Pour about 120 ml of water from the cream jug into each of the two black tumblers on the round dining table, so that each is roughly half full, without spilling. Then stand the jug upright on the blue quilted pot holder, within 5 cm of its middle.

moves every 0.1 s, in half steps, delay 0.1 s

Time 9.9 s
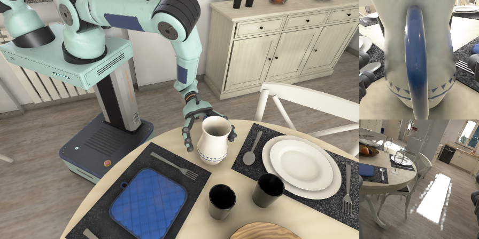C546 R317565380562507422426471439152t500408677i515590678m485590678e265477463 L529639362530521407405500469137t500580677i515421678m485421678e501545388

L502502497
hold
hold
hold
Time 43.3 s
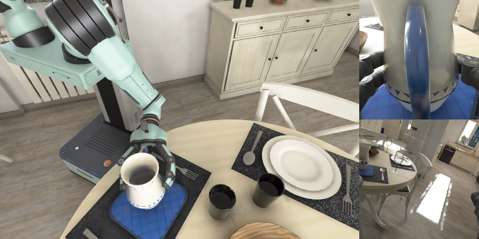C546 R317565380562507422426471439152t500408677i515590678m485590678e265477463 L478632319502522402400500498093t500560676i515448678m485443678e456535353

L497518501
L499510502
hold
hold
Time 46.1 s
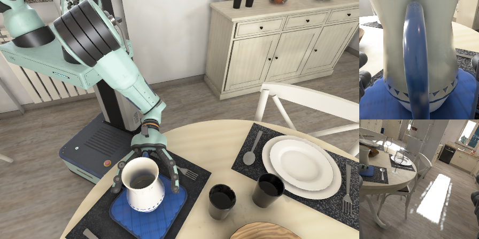C546 R317565380562507422426471439152t500408677i515590678m485590678e265477463 L478636319501521402400500499146t500586676i515418678m485416678e457541353

hold
hold
hold
hold
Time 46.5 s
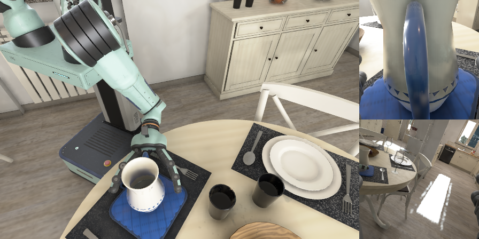C546 R317565380562507422426471439152t500408677i515590678m485590678e265477463 L478636319501521402400500499152t500592676i515410678m485409678e457541353

hold
hold
hold
L499500502
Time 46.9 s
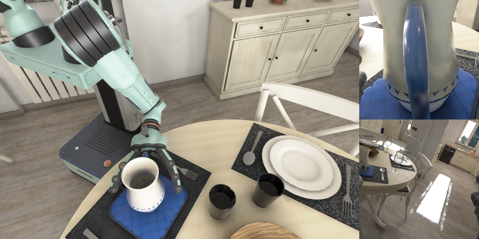C546 R317565380562507422426471439152t500408677i515590678m485590678e265477463 L478636319501521402400500499152t500592676i515410678m485409678e457541353

hold
hold
L501498503
L499496509
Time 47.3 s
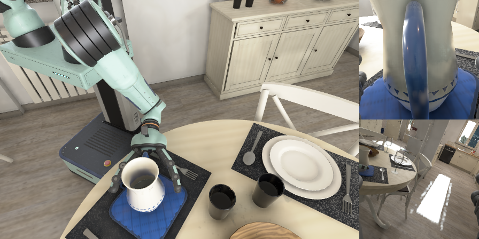C546 R317565380562507422426471439152t500408677i515590678m485590678e265477463 L478636319501521402400500499152t500592676i515410678m485409678e457542353

L500492519
L499486532
L501476545502502501500
L503464560509504501500
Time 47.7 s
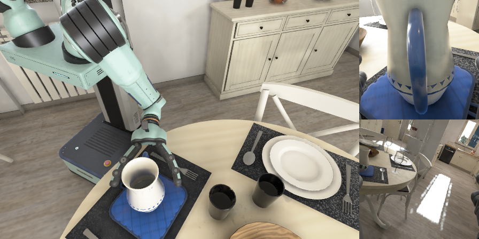C546 R317565380562507422426471439152t500408677i515590678m485590678e265477463 L478634325501522402400500499152t500592676i515410678m485409678e460540354

L506450571514506499500e519440527
L504442575519506500500e503422525
L503440572521506501500
L503446565521506501500
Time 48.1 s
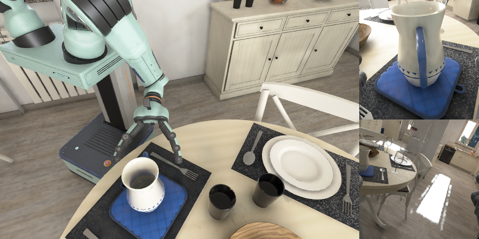C546 R317565380562507422426471439152t500408677i515590678m485590678e265477463 L478625338499531405400500502152t500592676i515410678m485409678e464528359

L503458553516506500500
L501472533512506500500
L502484520
hold
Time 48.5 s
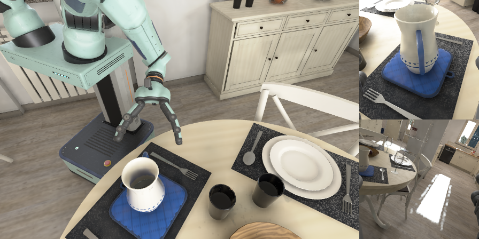C546 R317565380562507422426471439152t500408677i515590678m485590678e265477463 L479616349495543410400499506152t500592676i515410678m485409678e462514364

L501498503
hold
hold
hold
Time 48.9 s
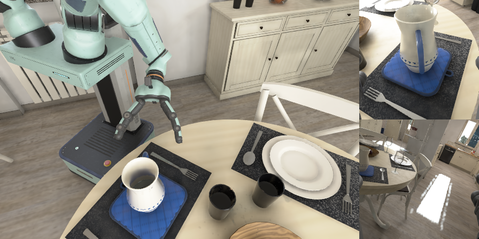C546 R317565380562507422426471439152t500408677i515590678m485590678e265477463 L479615350494543410400499506152t500592676i515410678m485409678e463513365

hold
hold
hold
hold
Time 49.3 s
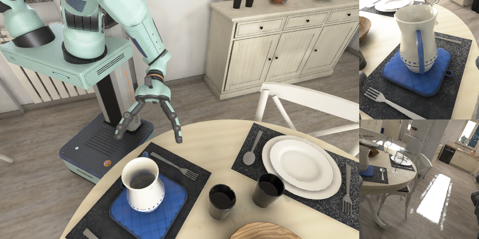C546 R317565380562507422426471439152t500408677i515590678m485590678e265477463 L479615350494543410400499506152t500592676i515410678m485409678e463513365

hold
hold
hold
hold
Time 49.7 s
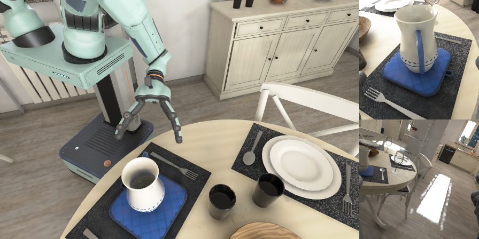C546 R317565380562507422426471439152t500408677i515590678m485590678e265477463 L479615350494543410400499506152t500592676i515410678m485409678e463513365

hold
hold
hold
hold
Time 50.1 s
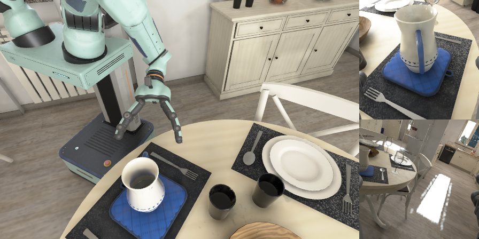C546 R317565380562507422426471439152t500408677i515590678m485590678e265477463 L479615350494543410400499506152t500592676i515410678m485409678e463513365

done
